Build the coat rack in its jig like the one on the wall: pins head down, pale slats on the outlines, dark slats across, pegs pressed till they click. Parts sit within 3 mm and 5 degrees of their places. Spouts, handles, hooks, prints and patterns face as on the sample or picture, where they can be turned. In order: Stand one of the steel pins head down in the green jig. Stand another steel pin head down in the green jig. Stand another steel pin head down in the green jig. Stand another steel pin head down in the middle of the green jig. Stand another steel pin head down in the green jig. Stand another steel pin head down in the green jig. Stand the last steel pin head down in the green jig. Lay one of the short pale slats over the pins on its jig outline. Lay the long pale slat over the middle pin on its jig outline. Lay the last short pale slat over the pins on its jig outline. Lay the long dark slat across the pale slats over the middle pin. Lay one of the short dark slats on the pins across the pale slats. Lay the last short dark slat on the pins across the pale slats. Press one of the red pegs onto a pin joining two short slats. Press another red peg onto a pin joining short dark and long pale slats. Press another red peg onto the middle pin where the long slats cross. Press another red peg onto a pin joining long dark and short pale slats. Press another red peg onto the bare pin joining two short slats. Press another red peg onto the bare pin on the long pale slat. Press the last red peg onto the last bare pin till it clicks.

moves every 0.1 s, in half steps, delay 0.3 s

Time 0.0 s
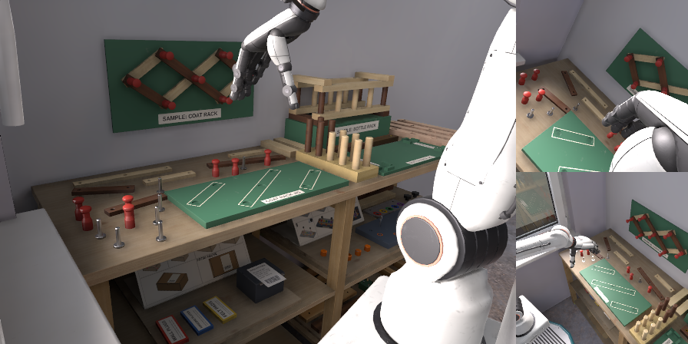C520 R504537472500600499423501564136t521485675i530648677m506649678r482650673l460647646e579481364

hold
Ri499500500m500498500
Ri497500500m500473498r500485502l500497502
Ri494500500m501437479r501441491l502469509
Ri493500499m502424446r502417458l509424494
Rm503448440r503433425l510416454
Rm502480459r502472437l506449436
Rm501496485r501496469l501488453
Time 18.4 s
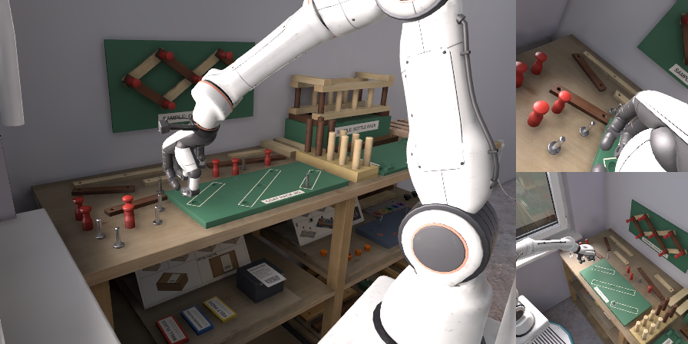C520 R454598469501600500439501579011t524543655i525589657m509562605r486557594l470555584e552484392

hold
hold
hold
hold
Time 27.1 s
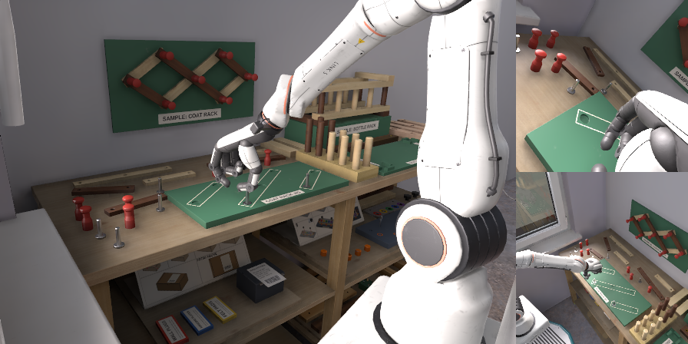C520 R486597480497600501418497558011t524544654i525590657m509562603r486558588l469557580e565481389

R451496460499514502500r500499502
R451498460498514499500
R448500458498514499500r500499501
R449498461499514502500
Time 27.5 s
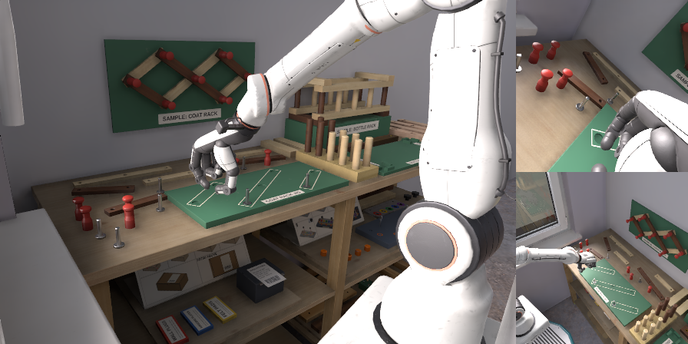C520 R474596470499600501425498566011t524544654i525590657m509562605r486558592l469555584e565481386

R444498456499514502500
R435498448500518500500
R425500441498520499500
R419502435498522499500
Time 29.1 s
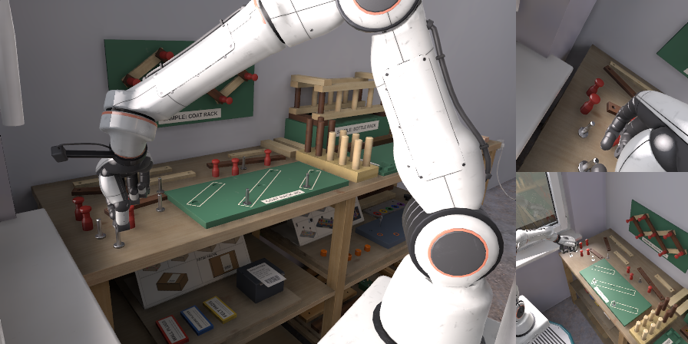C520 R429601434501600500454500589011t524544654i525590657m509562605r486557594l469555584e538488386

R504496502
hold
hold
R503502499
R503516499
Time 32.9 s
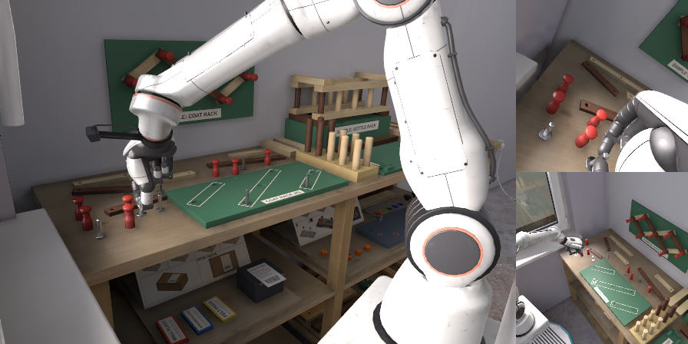C520 R440596451500600500459500591000t525551655i526578657m509563591r485560582l469559574e545485388

R558504582504510500500
R555514575504508502500
R549522570502506501500
R536522551503504499500
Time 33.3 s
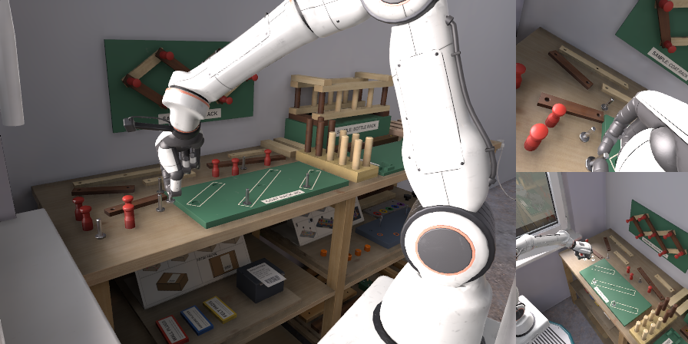C520 R452596469500600501466499594000t525551655i526578657m509563591r485560582l469559574e548485392

R522516530
R511510513
hold
R501498498
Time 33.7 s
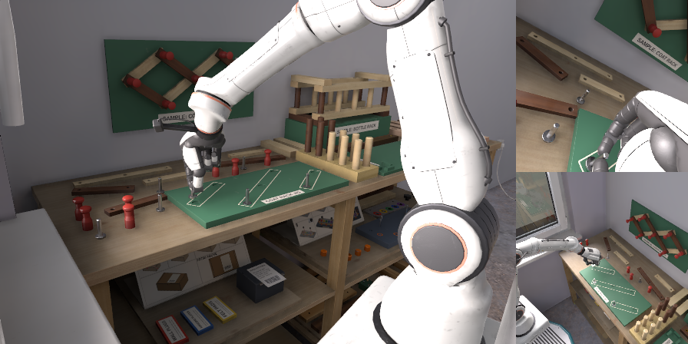C520 R462600484499600502470498595000t525551655i526578657m509563591r485560582l469559574e549486397

hold
hold
hold
hold
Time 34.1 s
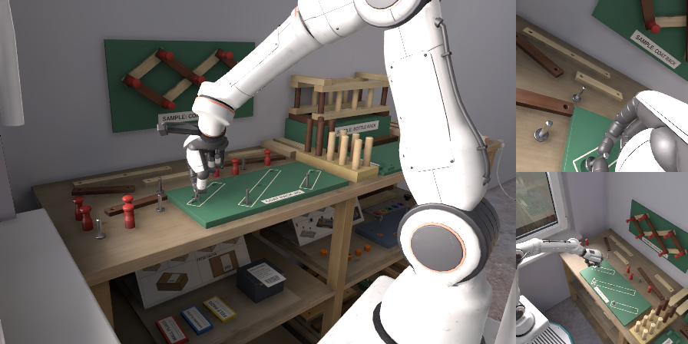C520 R463602486499600502470497595000t525551655i526578657m509563591r485560582l469559574e548486397

hold
R501498498
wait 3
R503504499
R503510499
R503512499
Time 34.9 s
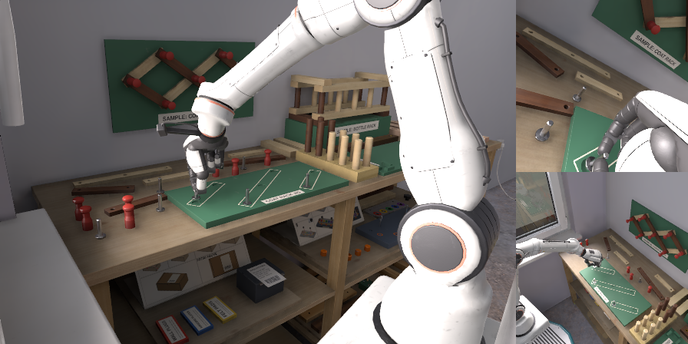C520 R463602486500600503470497595000t525551655i526578657m509563591r485560582l469559574e548486397

R503510499
R503510499
R503508499
hold
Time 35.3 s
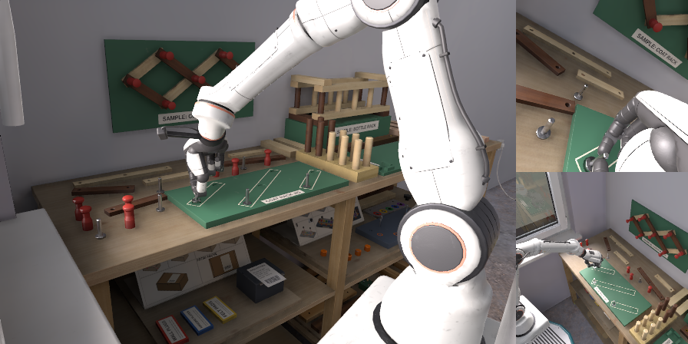C520 R463604486499600503470497595000t525551655i526578657m509563591r485560582l469559574e548486398

hold
R500498500
hold
Ri500498499
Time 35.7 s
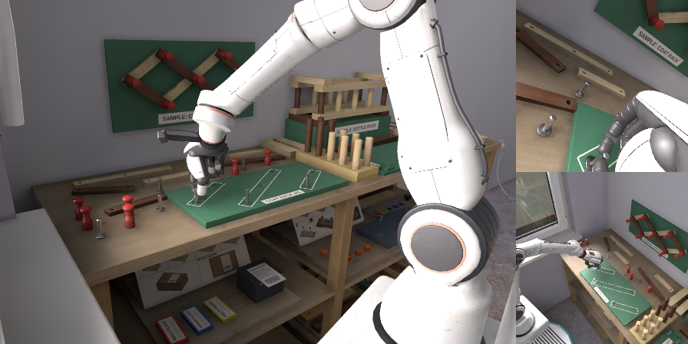C520 R464605486500600503470497595000t525551655i526578657m509563591r485560582l469559574e547487399

R503500499t500501500i500499500
Rt500499500i500501500
Rt500498500i500501500
Rt500498500i500502500
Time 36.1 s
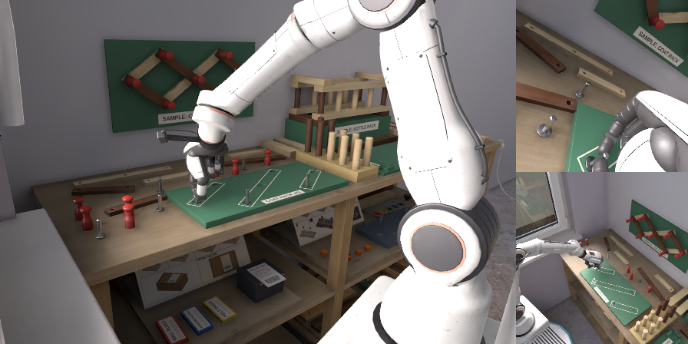C520 R463605486500600503470497595000t525551655i526578657m509563591r485560582l469559574e547487399

R501500498t500497500i500502500
R501496498t500495500i499507500m500500502r500499502l500499502
R501480498t500494500i499509500m500499508r500500505l501498505
R496466498t500497500m500499510r500499505l500499505
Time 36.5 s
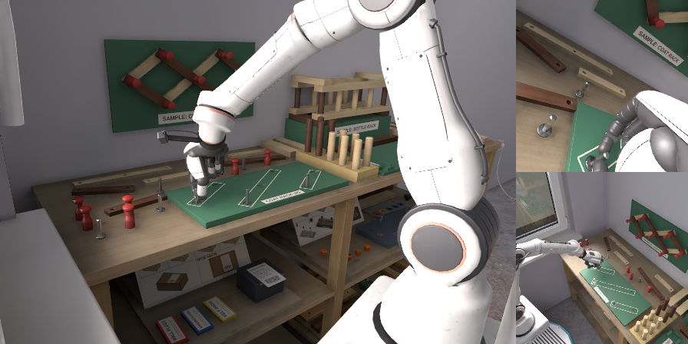C520 R463606486500600503470497595001t524549655i526580657m509563591r485560582l469559574e547487399

R468464492498494499500m499500508r500500505l500500504
R437474486496486498500m499500506r500501504l500500502
R417486482496480498500i500500499r500500503l501500502
R417498482496478500500r500500503l501500502
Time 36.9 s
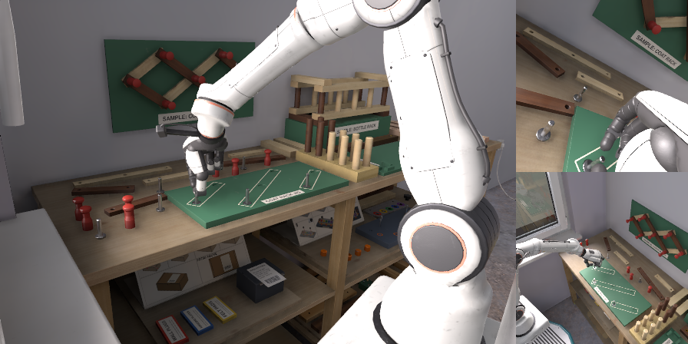C520 R462601485499600503470497595010t524544655i525589657m509562600r486559587l469557579e548486398

R432504486497484501500
R456508489499492502500r500499502l500499502
R480506496499496502500
Rm500501501r500499501l501499501
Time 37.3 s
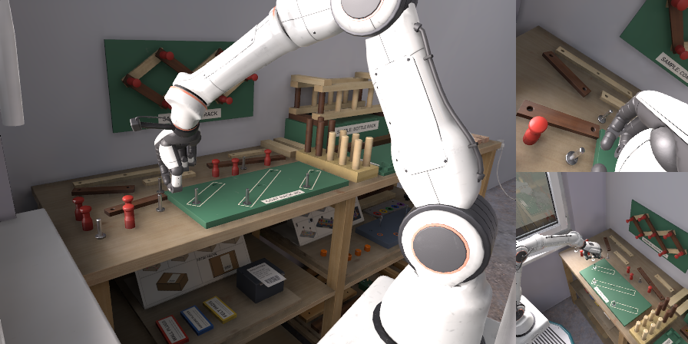C520 R445599481501600500456501590010t524544655i525590656m509561604r486559591l469557582e541489400

Rr500499501l501499501
hold
R501502498
R501516498
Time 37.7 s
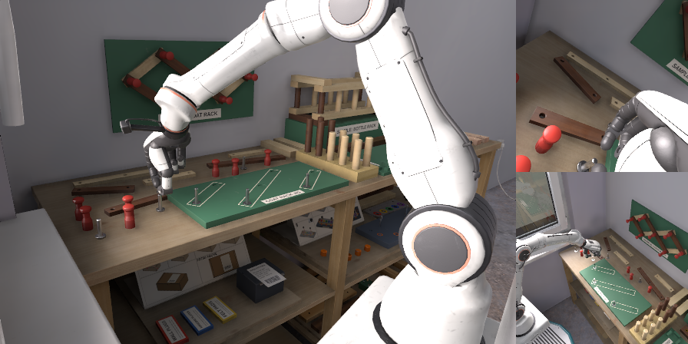C520 R441601481501600499454501589011t524544655i525590656m509562605r486558593l469556584e537491402

R501530498
R503534499
R502528501
R502516501501500503500
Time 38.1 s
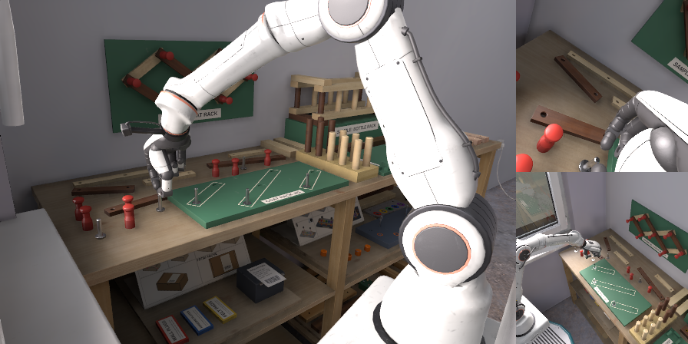C520 R441603480501600499454501589011t524544655i525590656m509562605r486557594l470555584e537491402

hold
hold
hold
R503500499t500503500i500497500
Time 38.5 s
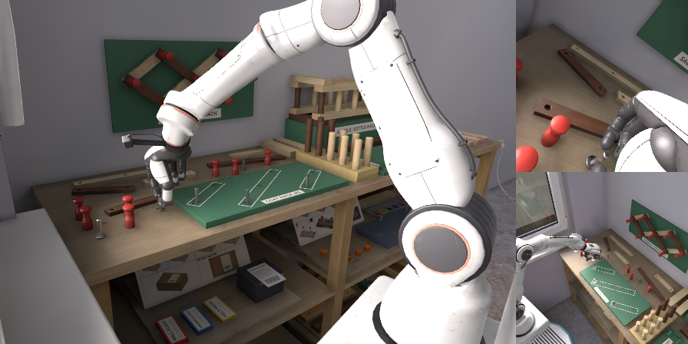C520 R441609480500600499454501589011t524544655i525590656m509562605r486557594l470555584e535493403

Rt500505500i500495500
R501500498
Rt500503500i500495500
Rt500502500i501495500
Rt500502500i501495500
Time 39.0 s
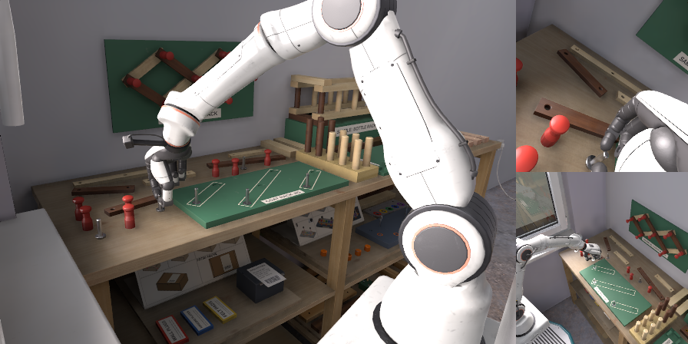C520 R441609481500600499454500589007t524547655i525588657m509562605r486557594l470555584e535493403

Rt500503500i501495500
Rt500504500i500495500
Rt500504500i500495500
Rt500500499i500498499
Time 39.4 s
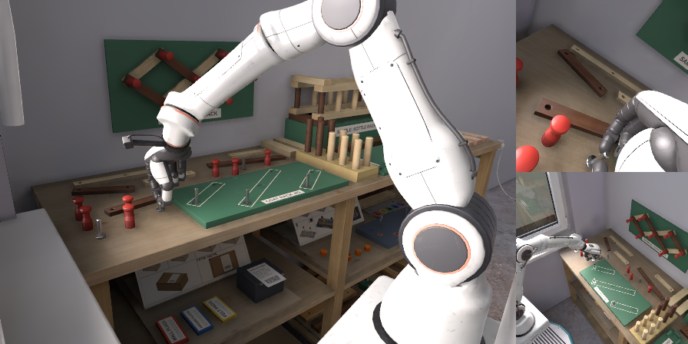C520 R440609480500600499454500589001t524550655i526582657m509562605r486557594l470555584e535493403

Rt501502498i501497497m500500496r500501497l501501497
Rr500500496l501501496
Rt500504498i500496498m500500495r500500496
Ri500496499m500500495r500500496l501501497
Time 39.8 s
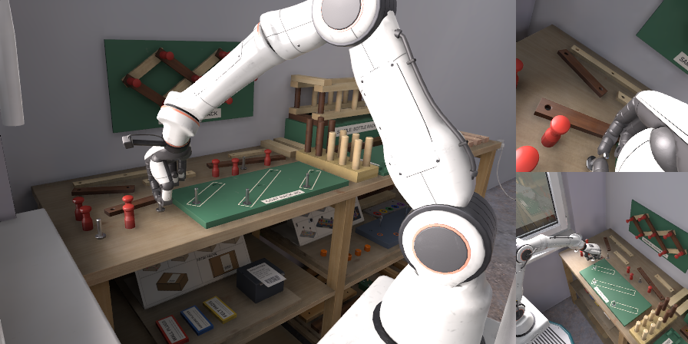C520 R440609480500600499454500589000t524552655i526579658m509562605r486557594l470555584e535493403

R502496501r500500496l501501497
R502482501m500500496r500501496l500501497
R503466499m500500496r500501496l500501497
R506440501500498500500
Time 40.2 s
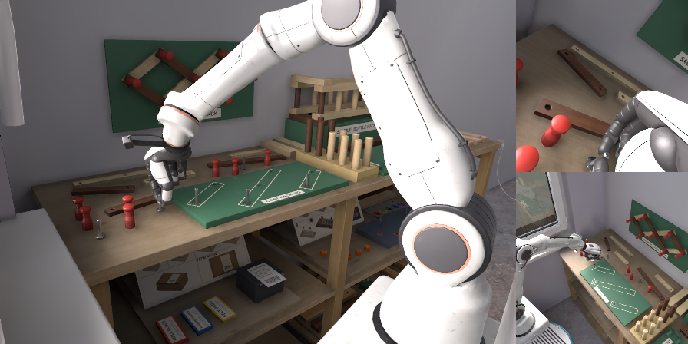C520 R440609480500600499454500589000t524552654i526578657m509562599r486557589l470557580e535493403

R516424509500496500500m500501496r500501497l500501497
R546438528500492500500
R580464546500488500500r499502498
R596484554500486500500
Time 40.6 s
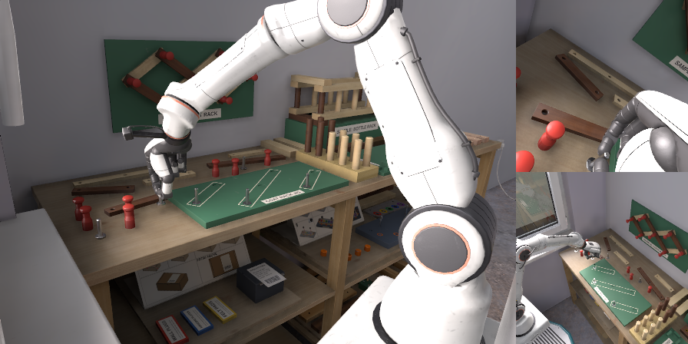C520 R441602481500600499454500589000t524552654i526578657m509562594r486558584l470558576e538491402

R599492556502484501500
R595498552502484501500
R595500552502486501500
R590498552500486500500
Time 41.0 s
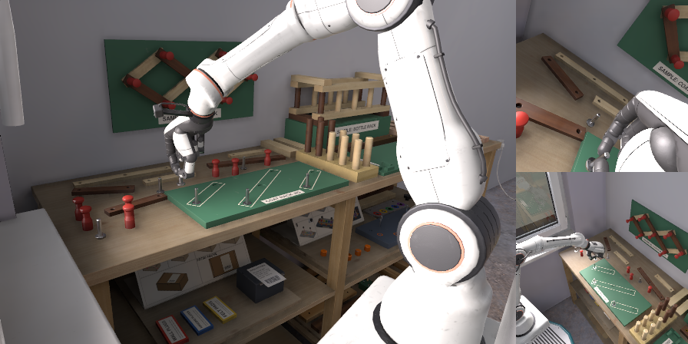C520 R455593489500600500446500584000t524552654i526578657m509563591r486560582l469559574e548487400

R590498552500486500500
R592502553502486501500
R597508553502486501500
R595520552500486500500
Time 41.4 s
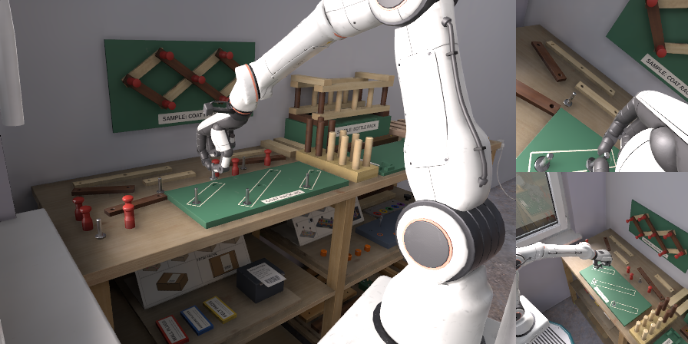C520 R475593501499600500437499578000t524552654i526578657m509563591r485560582l469559574e556485402

R587530550501488498500
R572534539503492499500
R551530528
R527518513
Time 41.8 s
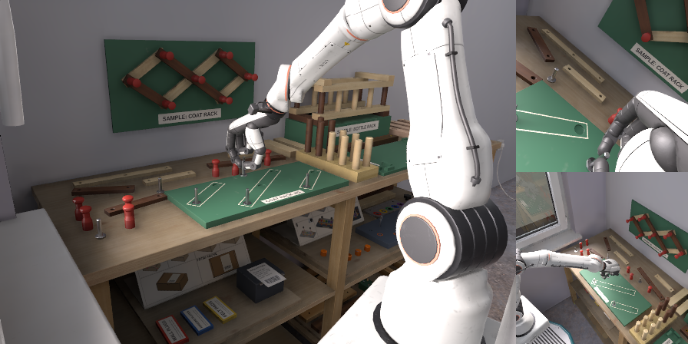C520 R495595513497600501429497571000t524552654i526578657m509563591r485560582l469559574e560486407

R510506503
hold
hold
hold
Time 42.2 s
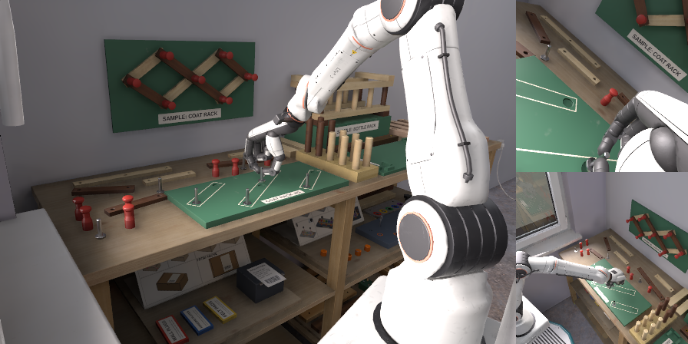C520 R506601519497600501427497568000t524552654i526578657m509563591r485560582l469559574e562488413

R501500498
R501506498
R501512498
R498512499
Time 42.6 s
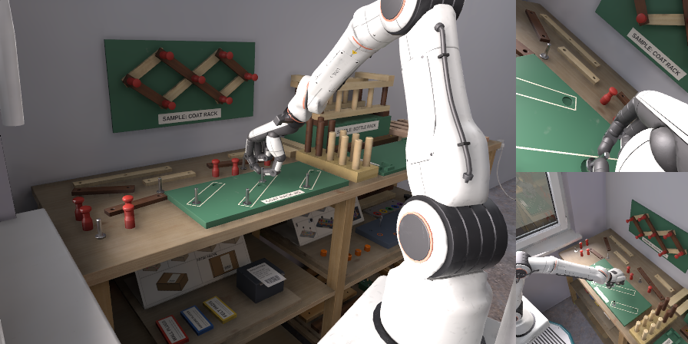C520 R506601519497600502427497568000t524552654i526578657m509563591r485560582l469559574e562488413

R498510499501498503500
R501510498
R504508497500500500500
R501502498
